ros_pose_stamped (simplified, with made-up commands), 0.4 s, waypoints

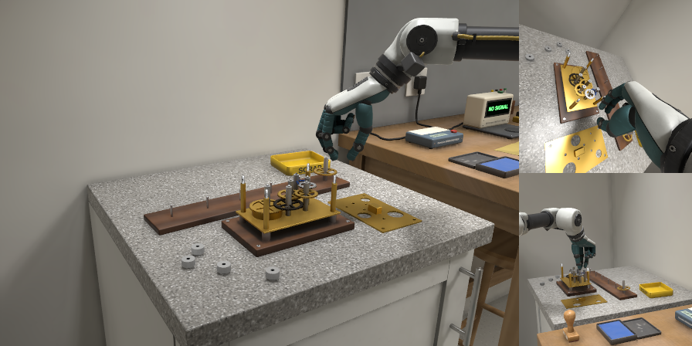R 447 -465 994, 4 1 -100, 95 32 4, 15, tips 15 32 124, 24 62 125, 6 62 124, -10 41 65, -21 39 59. Base. Camera 198 306 1227, 45 -83 -32, -88 -48 0
pose: {position: {x: 0.4466, y: -0.4646, z: 0.9935}, orientation: {x: 0.585, y: 0.811, z: 0.015, w: 0.012}}
gripper: {position: 0.0147}
thumb: {thumb_x: 0.0155, thumb_y: 0.0319, thumb_z: 0.1236}
index: {index_x: 0.0240, index_y: 0.0617, index_z: 0.1251}
middle: {middle_x: 0.0062, middle_y: 0.0615, middle_z: 0.1245}
ring: {ring_x: -0.0101, ring_y: 0.0407, ring_z: 0.0653}
little: {little_x: -0.0213, little_y: 0.0391, little_z: 0.0594}
base: {forward: 0.0000, left: 0.0000, turn_left: 0.000}

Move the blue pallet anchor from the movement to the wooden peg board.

pose: {position: {x: 0.4928, y: -0.4311, z: 0.9936}, orientation: {x: 0.789, y: 0.613, z: 0.023, w: 0.033}}
gripper: {position: 0.0000}
thumb: {thumb_x: 0.0170, thumb_y: 0.0474, thumb_z: 0.1186}
index: {index_x: 0.0225, index_y: 0.0535, index_z: 0.1222}
middle: {middle_x: 0.0057, middle_y: 0.0540, middle_z: 0.1214}
ring: {ring_x: -0.0101, ring_y: 0.0407, ring_z: 0.0633}
little: {little_x: -0.0208, little_y: 0.0391, little_z: 0.0569}
base: {forward: 0.0000, left: -0.0001, turn_left: 0.000}
